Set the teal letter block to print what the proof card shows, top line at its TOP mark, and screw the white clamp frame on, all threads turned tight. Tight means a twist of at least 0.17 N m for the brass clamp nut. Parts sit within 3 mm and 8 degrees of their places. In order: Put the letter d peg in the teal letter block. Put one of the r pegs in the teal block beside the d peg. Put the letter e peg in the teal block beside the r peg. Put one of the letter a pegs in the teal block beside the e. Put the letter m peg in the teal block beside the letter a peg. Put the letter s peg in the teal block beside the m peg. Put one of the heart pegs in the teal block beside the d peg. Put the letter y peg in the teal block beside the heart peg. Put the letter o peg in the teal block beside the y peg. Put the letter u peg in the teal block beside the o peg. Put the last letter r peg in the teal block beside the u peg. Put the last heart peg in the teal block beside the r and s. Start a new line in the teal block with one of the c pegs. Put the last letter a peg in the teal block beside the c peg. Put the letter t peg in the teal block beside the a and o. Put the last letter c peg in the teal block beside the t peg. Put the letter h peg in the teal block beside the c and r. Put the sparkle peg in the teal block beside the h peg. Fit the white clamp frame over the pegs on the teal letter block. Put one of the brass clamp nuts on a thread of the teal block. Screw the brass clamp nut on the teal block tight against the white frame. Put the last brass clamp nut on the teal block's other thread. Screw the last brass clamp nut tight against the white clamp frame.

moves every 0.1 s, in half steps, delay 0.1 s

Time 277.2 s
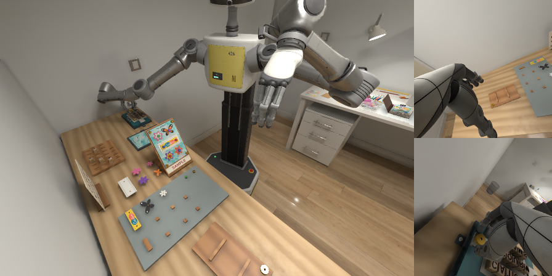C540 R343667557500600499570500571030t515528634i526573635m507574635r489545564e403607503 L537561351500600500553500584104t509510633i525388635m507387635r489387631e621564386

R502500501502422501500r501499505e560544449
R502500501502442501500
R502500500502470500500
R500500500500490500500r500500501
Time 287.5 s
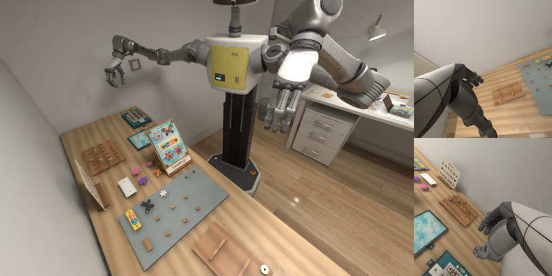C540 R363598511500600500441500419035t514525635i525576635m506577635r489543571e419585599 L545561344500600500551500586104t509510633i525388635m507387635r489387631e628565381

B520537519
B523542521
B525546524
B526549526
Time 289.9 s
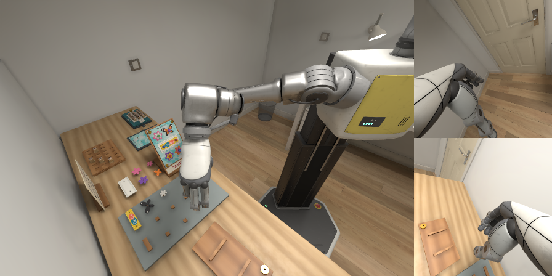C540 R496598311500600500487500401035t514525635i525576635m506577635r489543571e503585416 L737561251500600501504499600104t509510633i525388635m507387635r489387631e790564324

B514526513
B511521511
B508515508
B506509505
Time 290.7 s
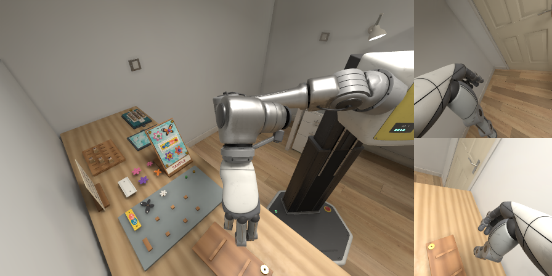C540 R515598294500600500492500400035t514525635i525576635m506577635r489543571e517585400 L758561247500600501499499600104t509510633i525388635m507387635r489387631e808564322

hold
hold
R515522501500504500500
R524552498500508500500
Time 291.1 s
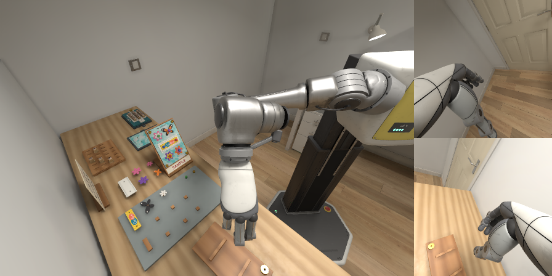C540 R515598295500600500492500400035t514525635i525576635m506577635r489543571e517585400 L758561248500600501499499600104t509510633i525388635m507387635r489387631e808564322

R533574498500512500500
R538584497500514500500
R542590496498514500500
R544592494498514500500
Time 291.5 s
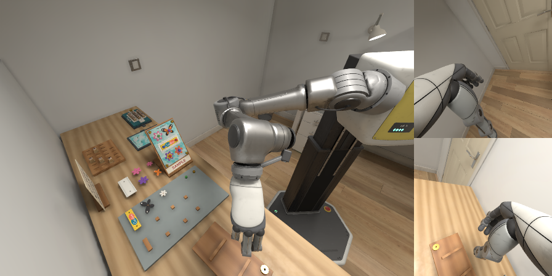C540 R521613294500600501484501401035t514525635i525576635m506577635r489543571e519591402 L758561248500600500499500600104t509510633i525388635m507387635r489387631e808564322

R544594496500514500500
R542594496500514500500
R542594496498514500500
R542592496498514500500
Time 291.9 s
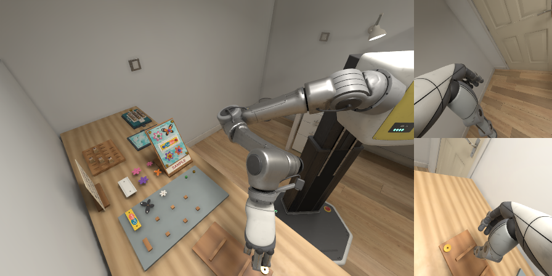C540 R530634292500600500473500404035t514525635i525576635m506577635r489543571e524603402 L758561248500600500499500600104t509510633i525388635m507387635r489387631e808564322

R538590495500514500500
R534588496500512500500
R526576498500510500500
R516562500500508500500
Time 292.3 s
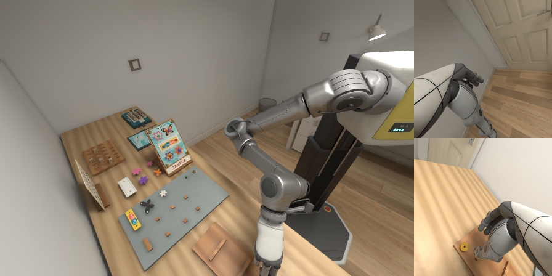C540 R538654291500600500463500407035t514525635i525576635m506577635r489543571e533619401 L758561248500600500499500600104t509510633i525388635m507387635r489387631e808564322

R507550503500506500500
R503538503498504500500
R500520502
hold
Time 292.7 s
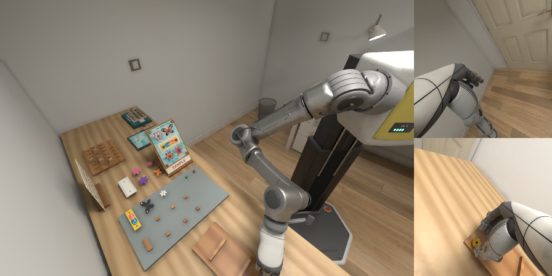C540 R541666290500600500459500409035t514525635i525576635m506577635r489543571e539626401 L758561248500600500499500600104t509510633i525388635m507387635r489387631e808564322

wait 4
R499498502
hold
hold
hold
R496510501
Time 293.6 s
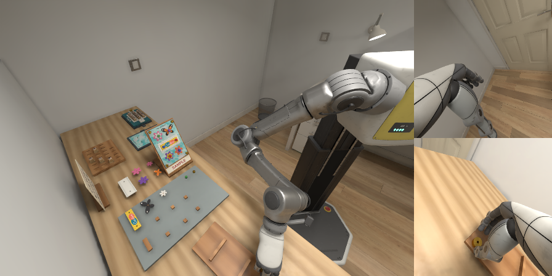C540 R540667290500600500459500409035t514525635i525576635m506577635r489543571e540627401 L758561248500600500499500600104t509510633i525388635m507387635r489387631e808564322

R494522501
R495522503
R497518503t500503500i500498500m501498500
R500512502t501506500i500495500m501495500
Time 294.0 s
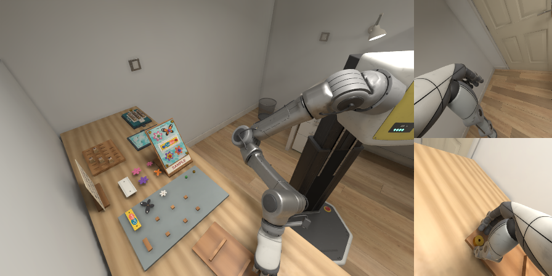C540 R539670290500600500459500409035t514525635i525576635m506577635r489543571e541628402 L758561248500600500499500600104t509510633i525388635m507387635r489387631e808564322

R502506501t502509500i500491500m500491500
R500502502t501505500i500490500m500490500
Rt501505500i500494500m500494500
Rt500502499i500499499m500499499
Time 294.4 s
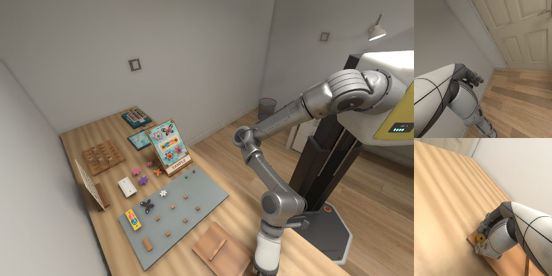C540 R539672290500600500459500409020t516532635i525569636m507569636r489543571e542628402 L758561248500600500499500600104t509510633i525388635m507387635r489387631e808564322

Rt501507498i500499499m500498498r500500499
Rt501511497i499497499m499496498r500500497
R500496502t501512497i499495499m499494498
R500484502t501511497i499494498r500500497
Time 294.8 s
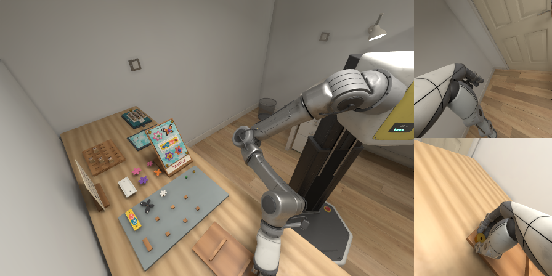C540 R539672290500600500459500409018t516534634i526568635m507568635r489543570e542628402 L758561248500600500499500600104t509510633i525388635m507387635r489387631e808564322

R500464502t501510497i499493498r500500497
R500442502500494500500t501511497r500500497
R499426502500486500500t501511497r500500497
R496408507500482500500t501511497r500501497
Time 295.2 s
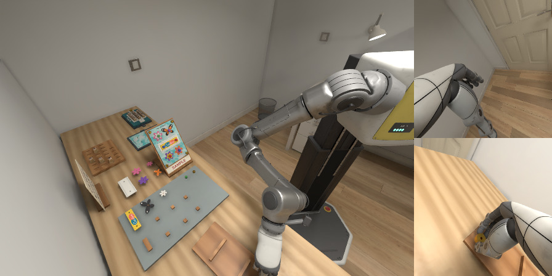C540 R540665291500600500460500408017t516534634i525567635m506568635r489543566e539625402 L758561248500600500499500600104t509510633i525388635m507387635r489387631e808564322

R495396512500478500500t500511497r500501497
R493390514502476500500t500511497r500501497
R491390514502476500500t500511497r500501498
R491390514500478498500t500511497
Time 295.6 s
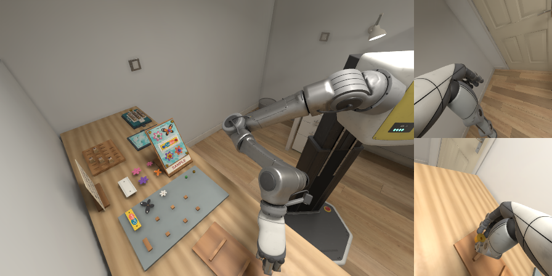C540 R538644292499600500475500403017t516534634i525567635m506567635r489544562e528610403 L758561248500600500499500600104t509510633i525388635m507387635r489387631e808564322

R491390514500478498500t500511497r500502499
R492388516500476500500t500511497
R490390517500476500500t500511497
R489390515502478500500t500511497
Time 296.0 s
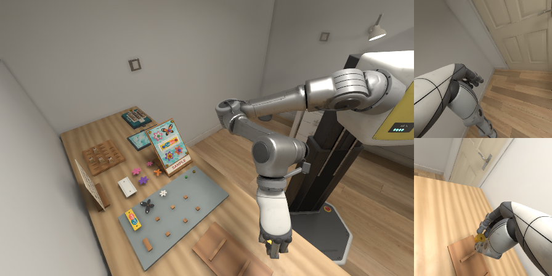C540 R536621295500600499492499400017t516534634i525567635m506567635r489546560e521593405 L758561248500600500499500600104t509510633i525388635m507387635r489387631e808564322

R491394514502478500500t500511497
R493406514500480500500t500511497
R493424512500484500500t500511497
R496454507t500511497
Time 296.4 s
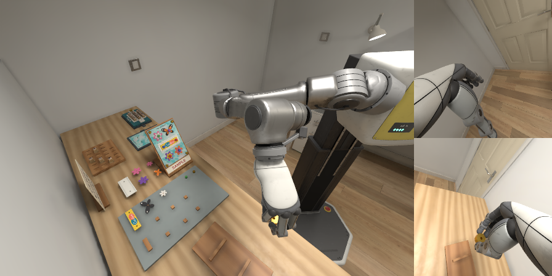C540 R535599298499600499509500400017t516534634i525567635m506567635r489547560e517582404 L758561248500600500499500600104t509510633i525388635m507387635r489387631e808564322

Rt500511497
Rt499509498i499495499m501496499
Rt499507498i499496499
Rt499508498
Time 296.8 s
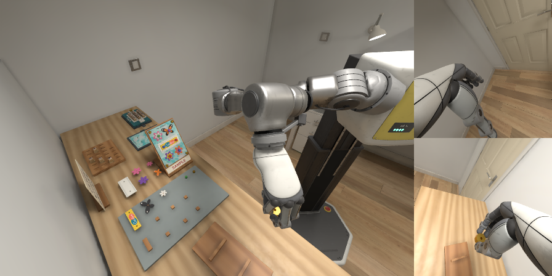C540 R534593299499600500512500401017t516534634i525567635m506568635r489547560e517580402 L758561248500600500499500600104t509510633i525388635m507387635r489387631e808564322

R500496502500498500500t499508498 B499497499
Rt499508498i500496499 B496493496
Rt499508498 B492487493
Rt499508498 B489481491
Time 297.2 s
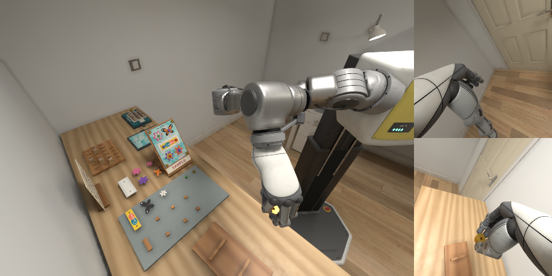C540 R533593300499600500513500401018t516533634i525567636m507568636r489547560e515580404 L756561247500600501500499600104t509510633i525388635m507387635r489387631e806564322

Rt499508498 B487476488
R495502505500500498500t499509498 B484472485
Rt499509498 B480467483
Rt499509497 B478462480
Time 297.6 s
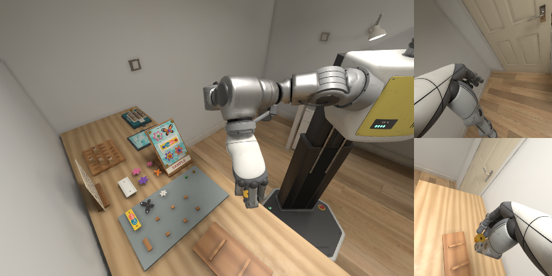C540 R519593311500600500509500400018t516534634i526567636m507568636r489547560e506580415 L741561250500600500503500600104t509510633i525388635m507387635r489387631e794564323

Rt499509497 B476458478
Rt499509497 B473454476
Rt499509498m499495498 B470451474
Rt499509498i499495499 B469448473
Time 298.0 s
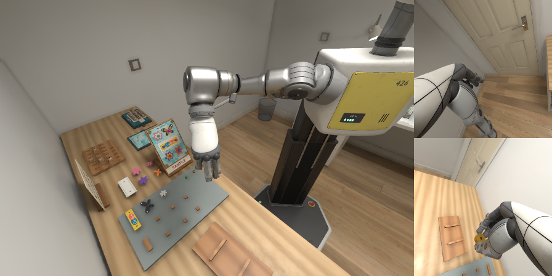C540 R496593331500600500502500400017t516534634i526567636m507568636r489547560e489580436 L713561256500600501510499600104t509510633i525388635m507387635r489387631e771564326

R499498504t499509498 B467445471
Rt499510497i499495498 B465442470
Rt499510497 B464440469
Rt499510497 B464439468
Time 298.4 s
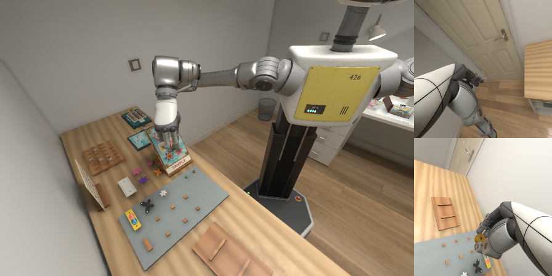C540 R467593361500600500494500400017t516534634i526567636m507567635r489547560e470580466 L677561268500600501518499598104t509510633i525388635m507387635r489387631e741564332

Rt499510497 B463438467
Rt499509497 B463438467
Rt499509497 B463438467
Rt499509498 B462438467
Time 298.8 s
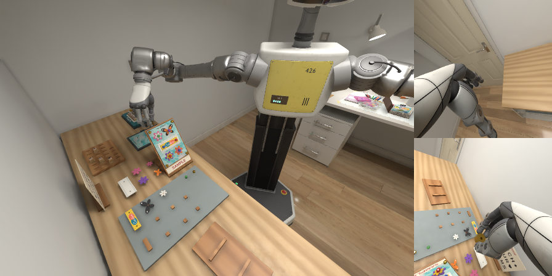C540 R437593398500600500484500401017t516534634i526567635m507567635r489547560e451580502 L637561284500600501528499596104t509510633i525388635m507387635r489387631e707564341

Rt499510498 B463438468
Rt499510498 B464439468
Rt499510497 B465442469
Rt499510497 B466444470
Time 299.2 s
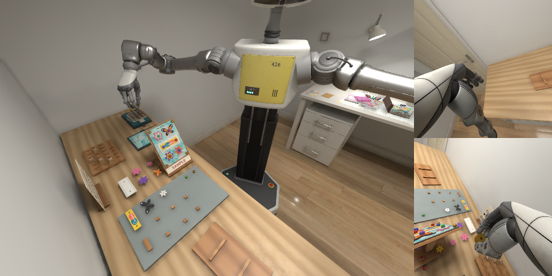C540 R412593437500600500474500403017t516534634i526567635m506567635r489547560e436580539 L599561304500600500537500593104t509510633i525388635m507387635r489387631e675564354

Rt499510497 B468446472
Rt499510497 B470449474
Rt499510497 B472453475
Rt499510497 B475457477
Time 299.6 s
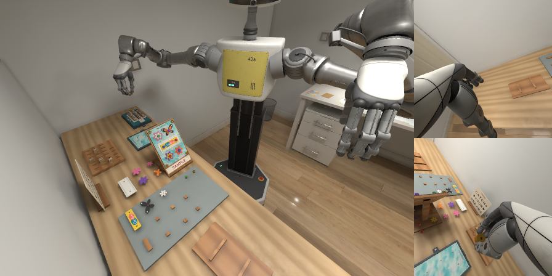C540 R393593474500600500466500406017t516534634i526567635m506567635r489547560e426580573 L568561325500600500545500589104t509510633i525388635m507387635r489387631e647564368

Rt499510497 B477460479
Rt499510497 B479465482
Rt499510497 B482469484
Rt499510498 B485474487
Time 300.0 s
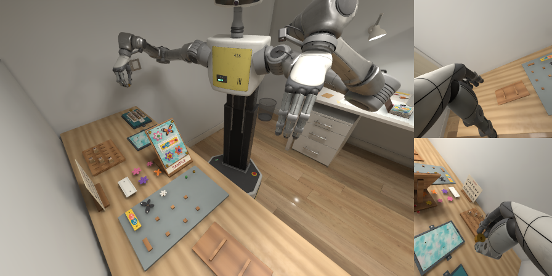C540 R381593501500600500460500408017t516534634i526567635m506567635r489547560e420580599 L546561342500600500551499586104t509510633i525388635m507387635r489387631e628564379

Rt499509498 B488480490
Rt499510497 B491485492
Rt499510497 B495490495
Rt499510497 B498495498
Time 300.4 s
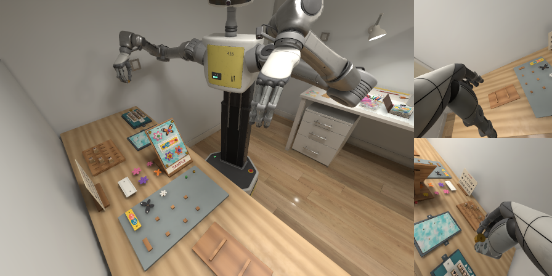C540 R376593517500600500457500410017t516534634i526567635m506567635r489547560e418580612 L535561351500600500554500584104t509510633i525388635m507387635r489387631e618565386

Rt499510497
Rt499510497
Rt499510497
Rt499510497
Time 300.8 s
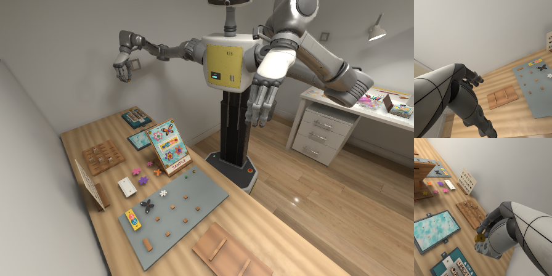C540 R375593518500600500457500410017t516534634i526567635m506567635r489547560e417580614 L534561352500600501554499584104t509510633i525388635m507387635r489387631e617565387

Rt499509498
Rt499509498
Rt499510497
Rt499510497i499496499
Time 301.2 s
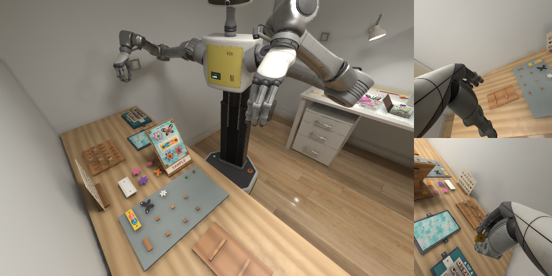C540 R375593518500600500456500410017t516534634i526567635m506567635r489547560e417580614 L534561352500600500554500584104t509510633i525388635m507387635r489387631e617564387

Rt499510497
R502500501t498510497
R503520503500492500500t498509498i499495499
R503548503500484500500t498509498
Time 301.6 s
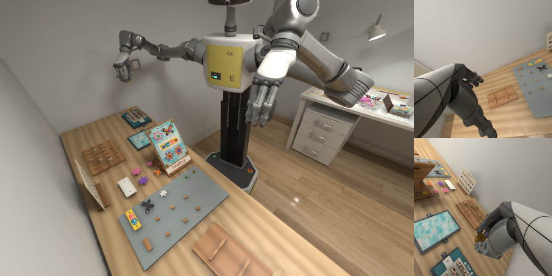C540 R375593518500600500457500410017t516534634i526567635m506567635r489547560e417580614 L534561352500600500554500584104t509510633i525388635m507387635r489387631e617564387

R501574506500478500500t498509498
R501592506500472500500t499511497m500495498
R503600505498468500500t499512496
R503602505498468500500t499511496i499495498
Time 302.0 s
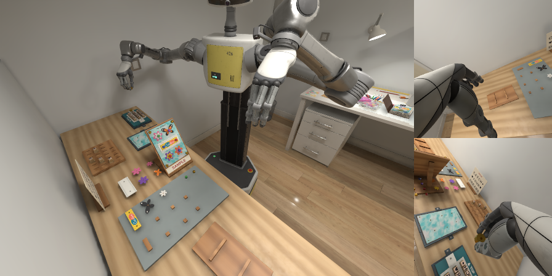C540 R375609519500600501472501404017t516534634i526567636m506567635r489547560e421587615 L534561352500600500554500584104t509510633i525388635m507387635r489387631e617564387

R503602505500468500500t498511497
R503602505500468500500t498511497i499494498
R501602506500468502500t498511497
R501600506500468502500t498511497
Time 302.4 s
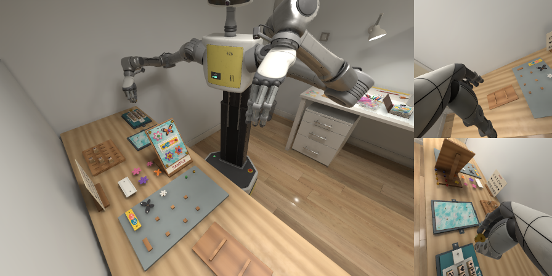C540 R375632519501600500496500400017t516534634i525567635m507567635r489547560e424595614 L534561352500600500554500584104t509510633i525388635m507387635r489387631e617564387

R503592505498470500500t498511497i499495499
R503584505498472500500t498511497
R503568503500478502500t498511497
R502554501500486502500t498511497
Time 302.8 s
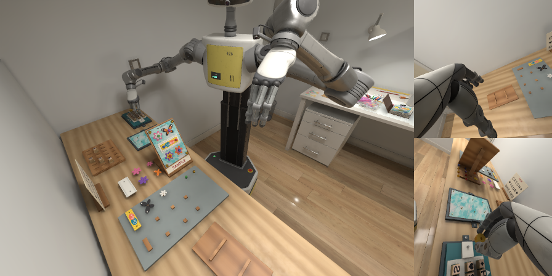C540 R375653520500600500519500402017t516534634i525567635m507567635r489547560e424602611 L534561352500600500554500584104t509510633i525388635m507387635r489387631e617564387

R502540501500492500500t498511497
R502530501t498511497
R502516501t498511497
Rt498511497
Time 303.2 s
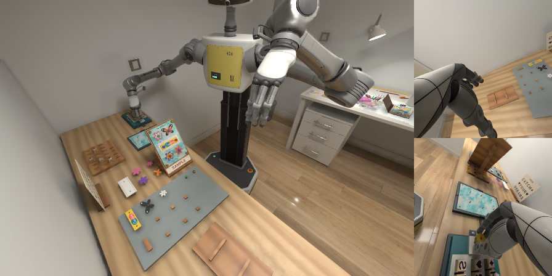C540 R375663520500600500527500404017t516534634i525567636m507567635r489547560e424606608 L534561352500600500554500584104t509510633i525388635m507387635r489387631e617564387

Rt498511497
Rt498511497
Rt498511497
R500500502t498511497
R500502502t498511497i499494498
R502504501t498511497
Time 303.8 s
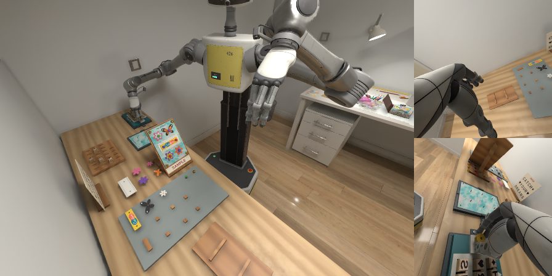C540 R375664521500600500527500404017t516534634i525567636m507567635r489547560e424606608 L534561352500600500554500584104t509510633i525388635m507387635r489387631e617564387

R502504501t497511497
R502506501t497511497
R502506501500504500500t497511497
R502502501500538502500t497511497
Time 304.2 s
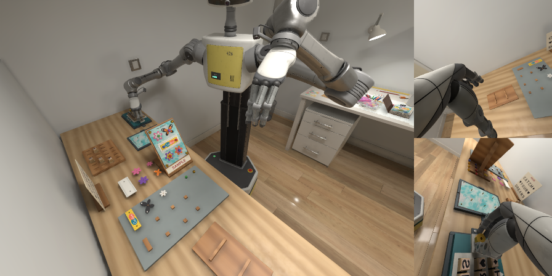C540 R375666521500600500526500403017t516534634i525567635m507567635r489547560e424607608 L534561352500600500554500584104t509510633i525388635m507387635r489387631e617564387

R502500501500580502500t497511497m500494498e566538526
R504498501500604500500t497511497e589572512
R504498501500610500500t497511497e599600483
R504500499500610502500t497511497i499495499
